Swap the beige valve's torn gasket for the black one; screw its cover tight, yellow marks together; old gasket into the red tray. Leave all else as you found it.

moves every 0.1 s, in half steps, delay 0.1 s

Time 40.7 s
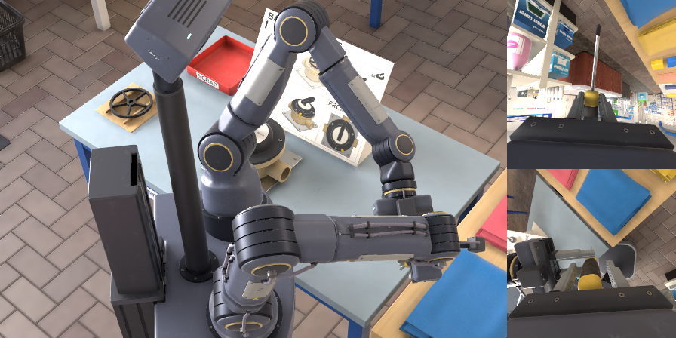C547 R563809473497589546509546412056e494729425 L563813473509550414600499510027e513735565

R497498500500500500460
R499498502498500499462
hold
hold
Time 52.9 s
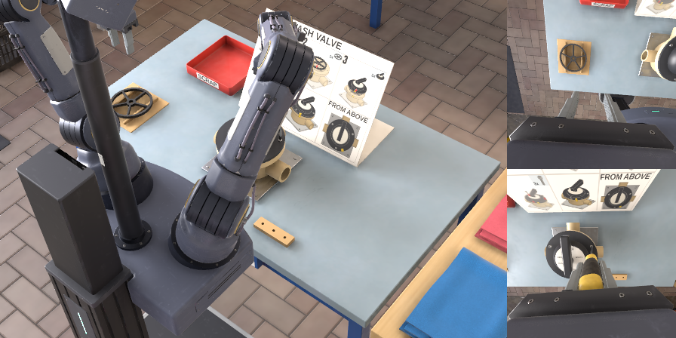C547 R500827609500600500588500452029e505738537 L399812652500600500577500436047e363728587

R502502497500378500500
R502502497500376500500
R502502497501376498500
R503502500501376498500e533524499
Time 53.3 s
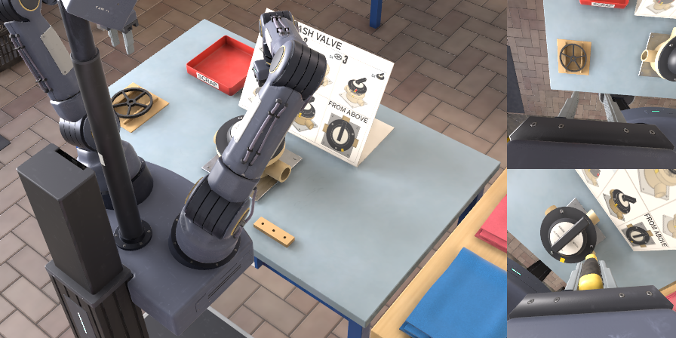C547 R500826609500600500593500538029e511741536 L399812652500600500577500436047e363728587

R503502500500378500500
R503502500500378500500
R503502500501378498500
R500502500501376498500
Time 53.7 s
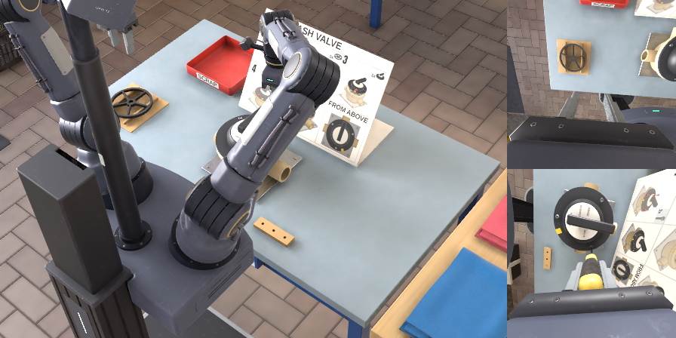C547 R501826610499600500528500596029e517745536 L399812652500600500577500436047e363728587

R500502500500376500500
R500502500500376500500e531532505
R500502500502384501500
R500502500502426501500
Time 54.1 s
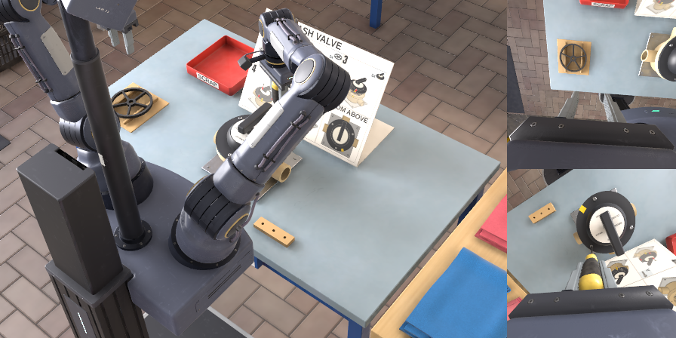C547 R500826610500600499442500582029e523751537 L399812652500600500577500436047e363728587

hold
hold
R500502497
hold
R500494497
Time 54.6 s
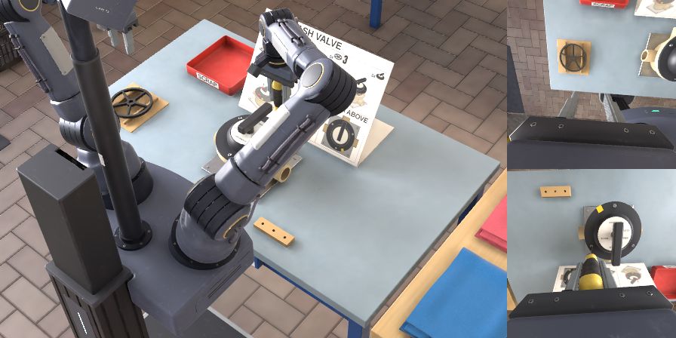C547 R501826610499600499419500559029e525753537 L399812652500600500577500436047e363728587

R500488497501508498500
R500486497501548498500
R500492497500594500500
R500498497500618500500
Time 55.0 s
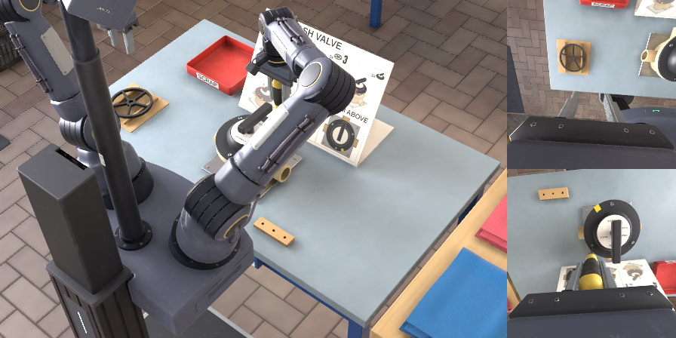C547 R501825610500600500428500570029e523751536 L399812652500600500577500436047e363728587

R500498497500620500500
R501498496500620500500e478480499
R501498496500620500500
R499498494500620500500
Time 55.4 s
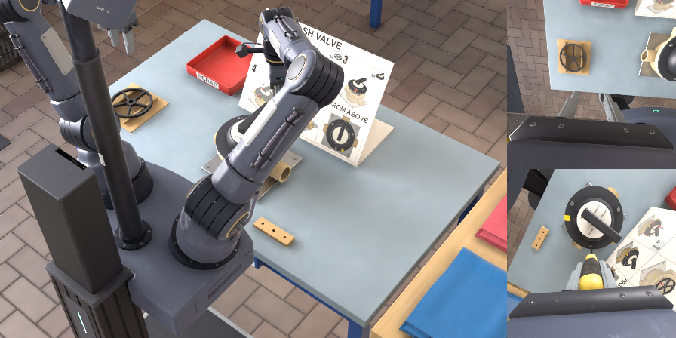C547 R501825610500600500508500600029e518746536 L399812652500600500577500436047e363728587

R498498496500624500500
R498498496500624500500
R498498496500620500500
R498498496500622500500
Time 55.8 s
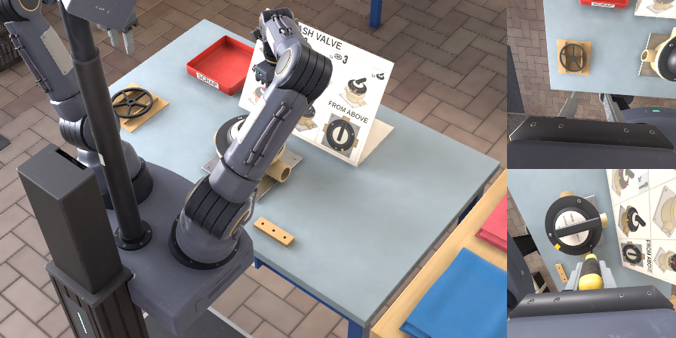C547 R501825610500600500576500565029e512741536 L399812652500600500577500436047e363728587

R498498496500620500500e478488504
R498498496500624500500
R497498498500622500500
R498498499500624500500
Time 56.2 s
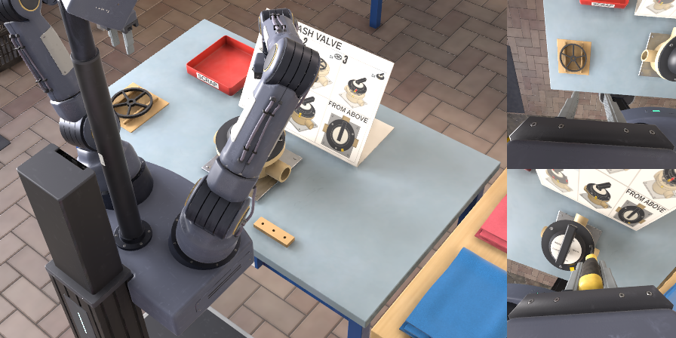C547 R500825609500600500596500471029e507738536 L399812652500600500577500436047e363728587

R498498499500622500500
R498498499500622500500
R497498500500620500500
R500498500501624498500
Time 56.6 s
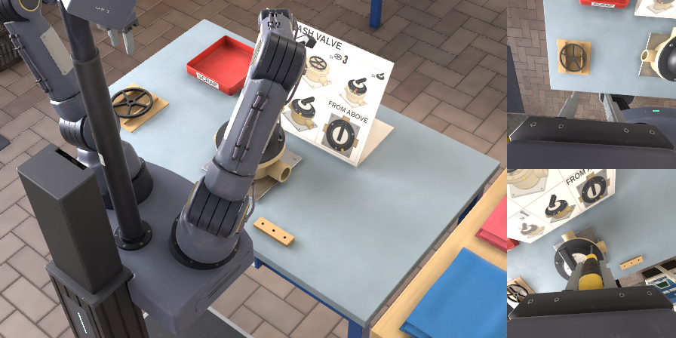C547 R500825609500600500538500407029e500735537 L399812652500600500577500436047e363728587

R500498500501622498500e478492506
R500498500500622500500
R500498500500616500500
R498498499500574500500
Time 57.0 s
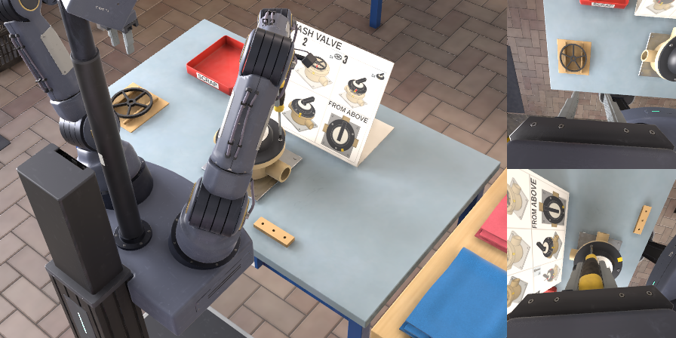C547 R500825610500600500451500413029e495733539 L399812652500600500577500436047e363728587

R500498497
R501498496500504500500
hold
R500498497
